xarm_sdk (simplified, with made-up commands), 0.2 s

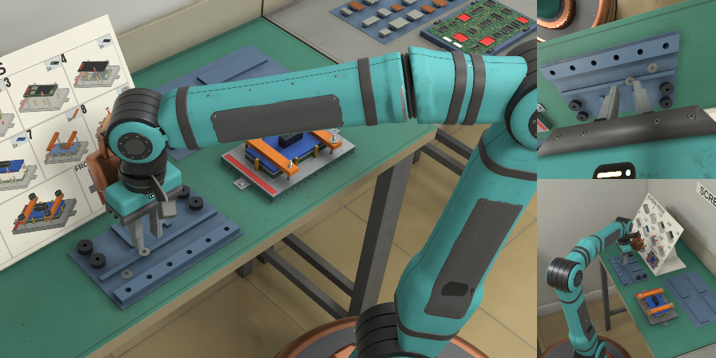R 329 350 45, 0 -1 -100, -14 99 -1, 26. Camera -451 742 984, 57 -46 -68, -58 -81 6
arm.set_servo_cartesian([329.1, 350.4, 45.3, -179.7, 0.0, -171.7])
arm.set_gripper_position(201)

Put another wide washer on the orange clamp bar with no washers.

arm.set_servo_cartesian([328.8, 358.5, 38.3, -180.1, 0.1, -171.8])
